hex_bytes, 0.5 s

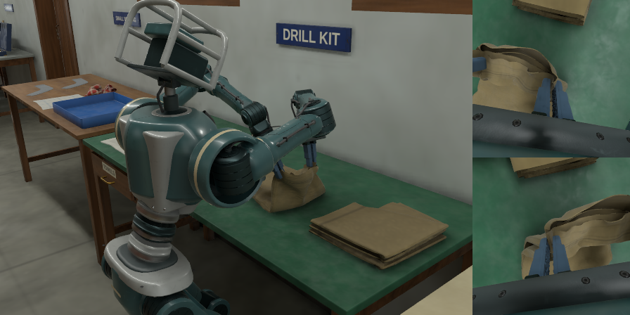R 226 576 1467, 9 97 -23, -81 -6 -58, 7. L 116 577 1384, 37 93 -2, -74 28 -62, 6. Base. Camera 1519, -1 35 94, 100 4 0

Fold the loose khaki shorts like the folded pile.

800800800800800800EFC800800800800800800EFD800BA2800
